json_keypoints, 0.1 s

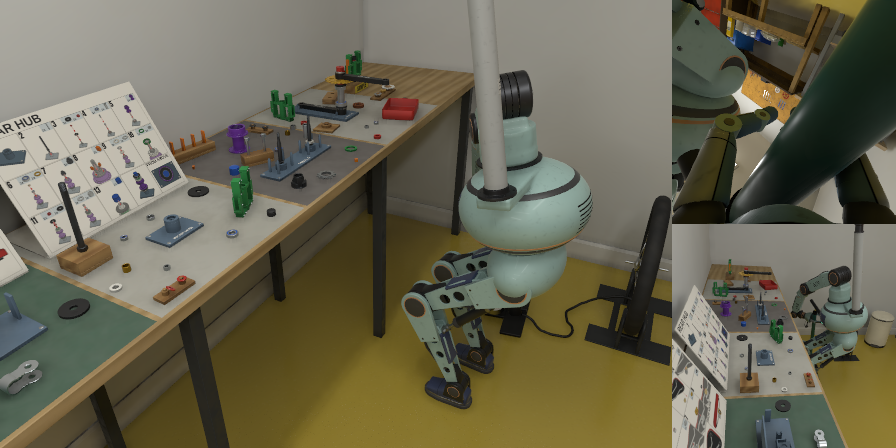R -60 -334 507, -87 49 -2, -49 -86 16, 18, tips 0 -17 147, 14 9 147, -13 11 146. Base. Camera -497 1320 1428, 53 -69 -50, -81 -59 -4
{"arm": {"points": [44.4, -392.3, 509.5, -50.9, -317.2, 504.1, -69.4, -349.9, 510.2], "thumb": [0.0, -16.8, 146.8], "index": [14.4, 8.6, 146.8], "middle": [-13.2, 11.5, 146.2]}, "base": [0.0, 0.0, 0.000]}

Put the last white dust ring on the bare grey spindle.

{"arm": {"points": [45.1, -393.4, 507.8, -58.3, -329.8, 505.9, -72.4, -363.2, 510.8], "thumb": [0.0, -16.9, 146.3], "index": [14.5, 9.0, 146.9], "middle": [-12.4, 8.2, 146.4]}}
